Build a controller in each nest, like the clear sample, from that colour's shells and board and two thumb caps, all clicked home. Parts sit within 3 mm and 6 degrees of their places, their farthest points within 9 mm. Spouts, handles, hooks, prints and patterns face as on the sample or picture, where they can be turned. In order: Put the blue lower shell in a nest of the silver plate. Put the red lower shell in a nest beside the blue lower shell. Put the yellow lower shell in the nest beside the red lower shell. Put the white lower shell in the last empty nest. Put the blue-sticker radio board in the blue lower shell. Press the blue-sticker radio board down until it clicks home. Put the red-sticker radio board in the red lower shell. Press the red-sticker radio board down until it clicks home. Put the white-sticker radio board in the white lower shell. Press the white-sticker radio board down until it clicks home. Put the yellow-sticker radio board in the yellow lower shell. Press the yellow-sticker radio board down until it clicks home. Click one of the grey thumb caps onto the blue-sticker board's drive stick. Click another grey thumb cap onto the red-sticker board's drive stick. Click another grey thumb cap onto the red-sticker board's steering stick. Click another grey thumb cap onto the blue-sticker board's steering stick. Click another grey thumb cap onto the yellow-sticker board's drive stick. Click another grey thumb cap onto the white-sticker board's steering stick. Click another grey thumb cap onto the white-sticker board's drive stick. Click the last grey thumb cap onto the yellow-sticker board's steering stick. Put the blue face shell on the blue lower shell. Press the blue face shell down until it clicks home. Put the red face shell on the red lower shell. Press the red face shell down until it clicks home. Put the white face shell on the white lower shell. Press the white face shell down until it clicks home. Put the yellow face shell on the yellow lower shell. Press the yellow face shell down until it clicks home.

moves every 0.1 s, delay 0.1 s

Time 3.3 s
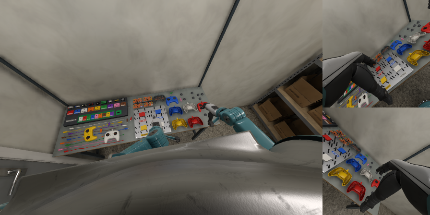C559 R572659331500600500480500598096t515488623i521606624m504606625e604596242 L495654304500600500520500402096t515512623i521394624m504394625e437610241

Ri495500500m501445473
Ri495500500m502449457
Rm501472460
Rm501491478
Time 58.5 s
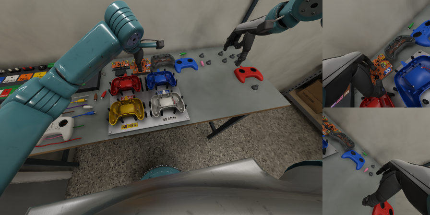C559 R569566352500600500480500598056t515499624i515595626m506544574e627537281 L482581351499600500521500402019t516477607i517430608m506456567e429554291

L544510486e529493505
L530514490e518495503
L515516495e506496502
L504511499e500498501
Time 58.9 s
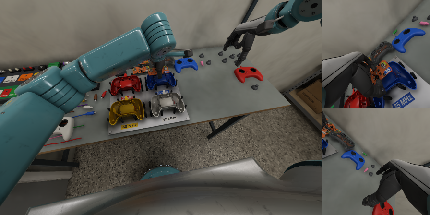C559 R569566352500600500480500598056t515499624i515595626m506544574e627537281 L497585346499600499522499402019t516477607i517430608m506456567e437552293

L501504500
hold
L500500500
L500500500
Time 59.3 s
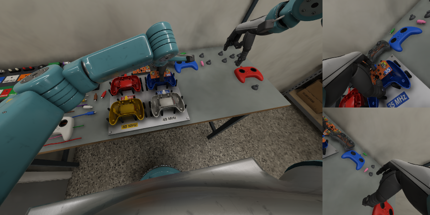C559 R569566352500600500480500598056t515499624i515595626m506544574e627536281 L498587345499600499521499402019t516477607i517430608m506456567e437551293

L500504498501500500500
L499508497502501501500
L499510498502501501500
L499509500
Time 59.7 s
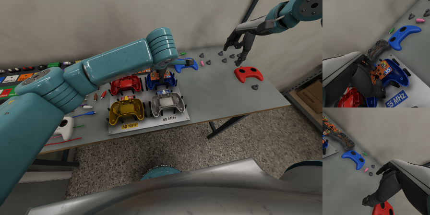C559 R569566352500600500480500598056t515499624i515595626m506544574e627536281 L498590345498600501521501402019t516477607i517430608m506456567e436553293

L500505500
hold
hold
Lt500499500i500503499
Lt500501500i500501500
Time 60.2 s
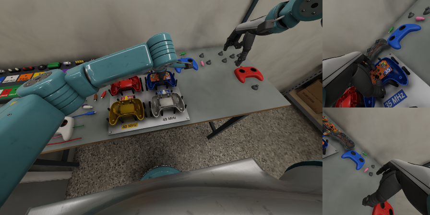C559 R569566352500600500480500598056t515499624i515595626m506544574e627536281 L498591345498600501521502402019t516477606i517430608m506456567e436554293

Li500499500
Lt500502500i500498500
Lt500503500i500497500
Lt500504500i500496500
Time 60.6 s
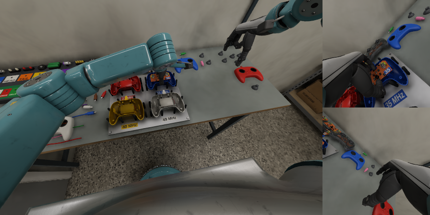C559 R569566352500600500480500598056t515499624i515595626m506544574e627536281 L498591345498600501521501402021t516479606i517428609m506456567e436554293

Lt498506501i499494500m500500503
Lt498506501i499496499m500500505
Lt499505501m500500505
Lt501504500m500500504
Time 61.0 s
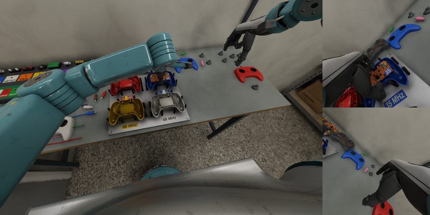C559 R569566352500600500480500598056t515499624i515595626m506544574e627536281 L498591345499600501521501402029t515484607i516423608m506457571e436554293

L500499500
L500496500t501502500
L500491498498500499500t501501500m500500501
L501486495495500498500t501498499
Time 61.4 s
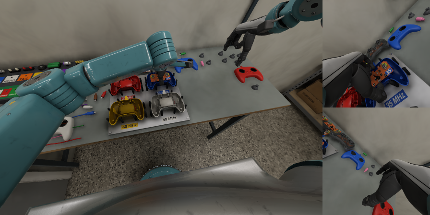C559 R569566352500600500480500598056t515499624i515595626m506544574e627536281 L498590345499600501521501402031t516486607i516423608m506457574e436553293

L501489491492500498500t500497499
L502498488490500498500t500497499
L502505489492500498500
L501508494496500499500
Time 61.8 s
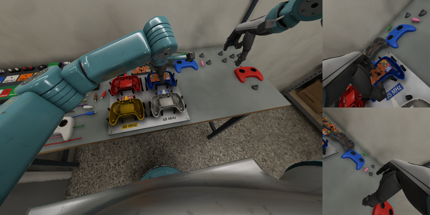C559 R569566352500600500480500598056t515499624i515595626m506544574e627536281 L499587340502599488520488403028t516483607i516423608m506457574e437553293

L501509498498500499500
L500511500
L500511500
L500511499
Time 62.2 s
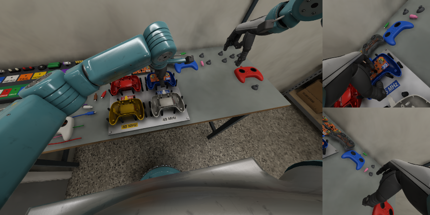C559 R569566352500600500480500598056t515499624i515595626m506544574e627537281 L499590339503599487520486403027t516483606i516424607m506457574e437554293

L500512499
hold
L500508498i499498504
L500503498i499497504
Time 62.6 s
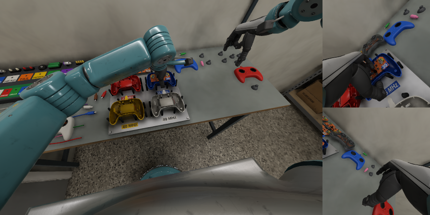C559 R569566352500600500480500598056t515499624i515595626m506544574e627537281 L499591340503599489520488403027t516483606i517425605m506457574e436555293

L500499499i499497504e500495501
L500495499i499497504
L500494499
L500496500
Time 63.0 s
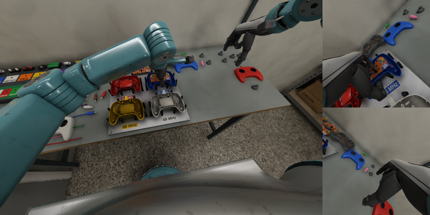C559 R569566352500600500480500598056t515499624i515595626m506544574e627537281 L499589339503599487520486403029t516483606i515421610m506457574e436553293

Li500501498
Li501502498
hold
L500495500i500501499
L500487500e498484503
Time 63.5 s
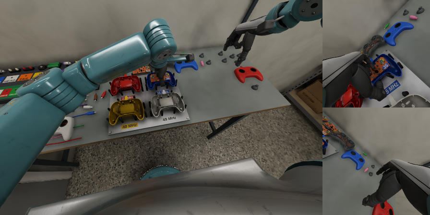C559 R569566352500600500480500598056t515499624i515595626m506544574e627537281 L499589339503599486520486403028t516483606i516423608m506457574e436553293

L497479502e495476504
L491474507501500500500e491472504
L480477514501500501500e485475501
L468484523502500501500e478484498
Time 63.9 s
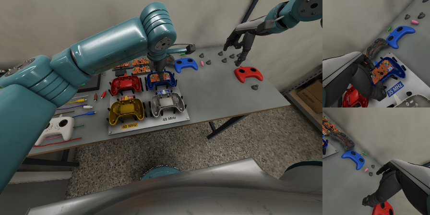C559 R569566352500600500480500598056t515499624i515595626m506544574e627536281 L496580341503599487520487403028t516483606i516423607m506457574e433542294

L459491529503500500500e474493496
L456497531503500500500
L455500531503500501500
L456501531503500501500
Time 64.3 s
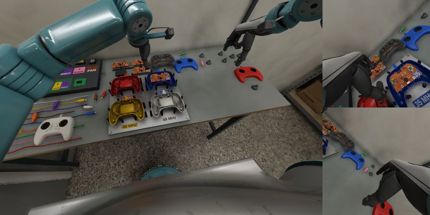C559 R569566352500600500480500598056t515499624i515595626m506544574e627537281 L479576353502600491520490403028t516483606i516423607m506457574e422540292

L456500532504500501500
L455500532504500501500
L455501531504500501500
L456503531
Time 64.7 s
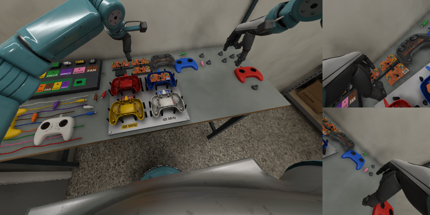C559 R569566352500600500480500598056t515499624i515595626m506544574e627537281 L460577366501600495520495402028t516483606i516423607m506457574e416541290

L461511528503500500500
L469522522503500501500
L480527514
L491525507502500500500
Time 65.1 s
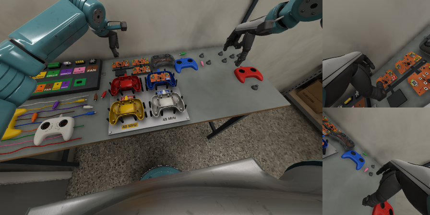C559 R569566352500600500480500598056t515499624i515595626m506544574e627537281 L444583377500600499520499402028t516483606i516423607m506457574e415544289

L498517502
L500508500
hold
hold
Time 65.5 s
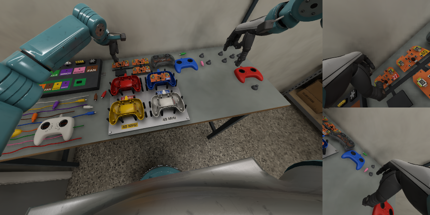C559 R569566352500600500480500598056t515499624i515595626m506544574e627537281 L443589378500600500520500402028t516483606i516423607m506457574e415547289

hold
L499506499
L499513499
L499521499
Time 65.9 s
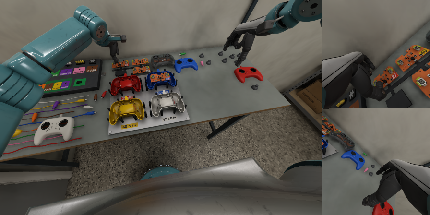C559 R569566352500600500480500598056t515499624i515595626m506544574e627537281 L443591378500600500520500402028t516483606i516423607m506457574e414548288

L499524500
L500521500
L500514500
L500506500
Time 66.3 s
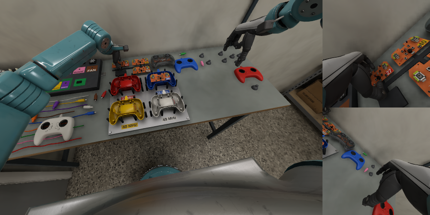C559 R569566352500600500480500598056t515499624i515595626m506544574e627537281 L443600378500600500520500402028t516483606i516423607m506457574e415552288

L500502500
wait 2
Lt500497500i500503500
Lt501495500i501505500
hold
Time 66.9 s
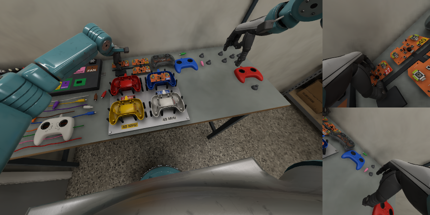C559 R569566352500600500480500598056t515499624i515595626m506544574e627537281 L443600378500600500520500402026t516482606i516425607m506457574e415553288

Lt501497500i501505500
Lt500498500i500505500
Lt499500500i500502500
Lt499501499
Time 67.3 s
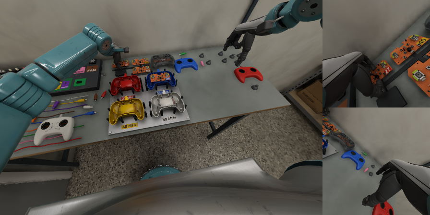C559 R569566352500600500480500598056t515499624i515595626m506544574e627537281 L443600378500600500520500402020t517478607i517430608m506457574e415553288

Lt500499499i501503498m500500497
L500499499
L500494499t501496500i501505499m500500497
L500486500i500506498m500500497
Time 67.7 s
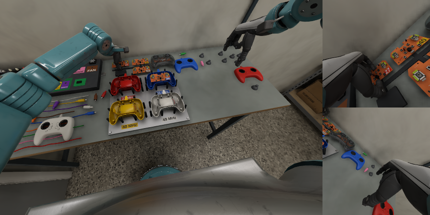C559 R569566352500600500480500598056t515499624i515595626m506544574e627536281 L443600378500600500520500402020t516478606i517429607m506457572e415552288

L500475500t500496499i500506498m500500497
L501467499t500497499i501505499m500500497e497482503
L503466493m500500497e493482501
L506469486m500499498e489486498
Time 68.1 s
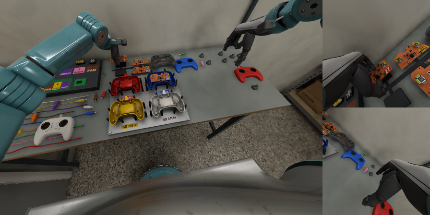C559 R569566352500600500480500598056t515499624i515595626m506544574e627537281 L443591378500600500520500402019t517478607i517430608m506457568e414548288

L511478474
L515486463
L517493456
L518497454
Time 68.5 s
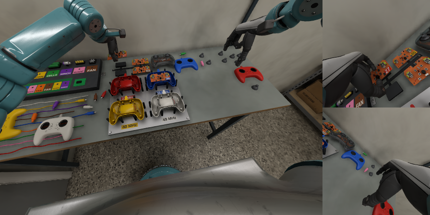C559 R569566352500600500480500598056t515499624i515595626m506544574e627536281 L448580365500600501520501402020t517478607i517430608m506456566e405545284

L519501454e487503492
L519503455e491502494
L517507458
L515512463498500500500
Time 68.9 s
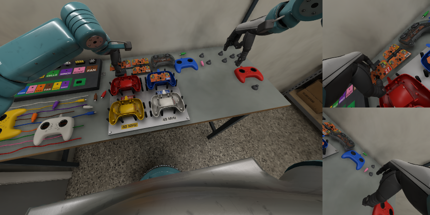C559 R569566352500600500480500598056t515499624i515595626m506544574e627536281 L456580346500600501520501402020t517478607i517430608m506456566e400547281

L510516476
L505516490
L501510497
hold
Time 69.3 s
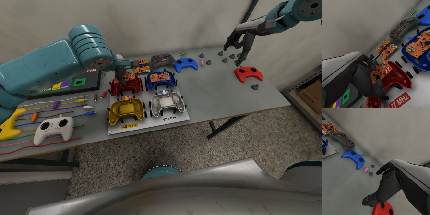C559 R569566352500600500480500598056t515499624i515595626m506544574e627536281 L460586337500600500520500402020t517478607i517430608m506456566e400550280

hold
hold
L500502500500500502500
L500504500501501504500
L500506500501502505500
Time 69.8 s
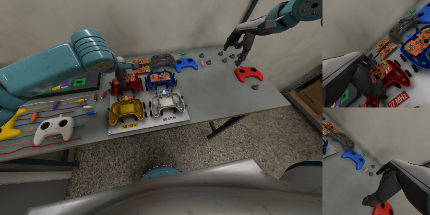C559 R569566352500600500480500598056t515499624i515595626m506544574e627536281 L460587337498600500520500402020t517478607i517430608m506456566e401551280

L499507500501502506500
L499508500
L500507500
hold
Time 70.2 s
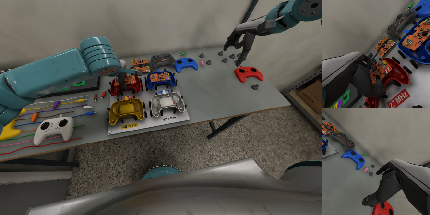C559 R569566352500600500480500598056t515499624i515595626m506544574e627536281 L459590337492600501518502402020t517478607i517430608m506456566e401551281

L500502500
hold
Lt498497498m500500501
Lt499498499i500504499
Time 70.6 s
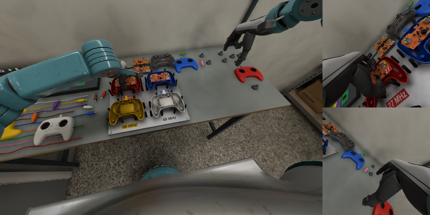C559 R569566352500600500480500598056t515499624i515595626m506544574e627536281 L459591337492600501518502402019t517478607i517430608m506456567e401552281

Lt500499500i500501500m500501500
Lt500501500i500499500m500500499
Lt500502500
Lt500503500i500498500
Lt500504500i500497500
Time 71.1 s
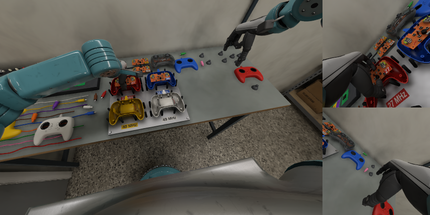C559 R569566352500600500480500598056t515499624i515595626m506544574e627536281 L459591337492600501518502402021t517479606i517429608m506456566e401552281

Lt498506501i499494500m500500501
Lt497506501i499495499m500501504
Lt498505501m500500506
Lt500503500m500500506
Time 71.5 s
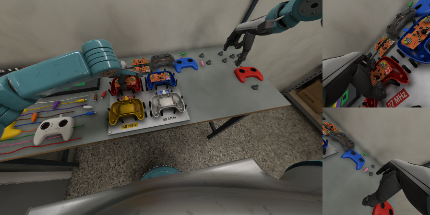C559 R569566352500600500480500598056t515499624i515595626m506544574e627536281 L459591337492600501518502402029t515484607i516424608m506456569e401552281

L500500500m500500504
L500497499
L500493499t502501499
L501488497497499498500t501499499
